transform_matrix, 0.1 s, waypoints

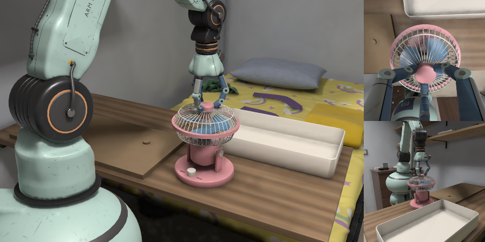R 347 -283 227, 1 -1 -100, -82 -57 0, 38, tips 0 -24 146, 25 14 145, -24 14 145. Base. Camera -675 -297 628, 91 7 -41, 8 -100 0
matrix: 0.569 -0.822 0.011 0.347 -0.822 -0.570 -0.012 -0.283 0.016 -0.002 -1.000 0.227; gripper: 0.038; thumb: 0.000 -0.024 0.146; index: 0.025 0.014 0.145; middle: -0.024 0.014 0.145
base: 0.000 0.000 0.000

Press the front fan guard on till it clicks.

matrix: 0.561 -0.828 0.013 0.347 -0.828 -0.561 0.003 -0.283 0.005 -0.013 -1.000 0.210; gripper: 0.023; thumb: 0.000 -0.006 0.138; index: 0.002 0.001 0.134; middle: -0.002 0.001 0.135
